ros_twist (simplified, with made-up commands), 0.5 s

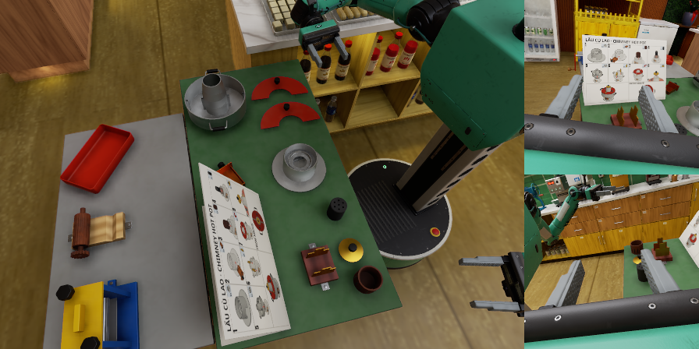R 398 -266 349, 10 99 -11, 99 -10 -4, 70. L 471 385 335, 88 -47 -8, -47 -88 -5, 69. Base. Camera 879 322 970, -19 -45 -87, -91 42 -2

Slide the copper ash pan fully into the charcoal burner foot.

right_twist: {linear: {x: 0.084, y: 0.002, z: -0.060}, angular: {x: -0.29, y: 0.02, z: 0.07}}
right_gripper: {position: 0.052}
left_twist: {linear: {x: 0.024, y: -0.108, z: -0.042}, angular: {x: 0.05, y: 0.09, z: -0.14}}
left_gripper: {position: 0.030}
cmd_vel: {linear: {x: 0.000, y: 0.000}, angular: {z: 0.000}}
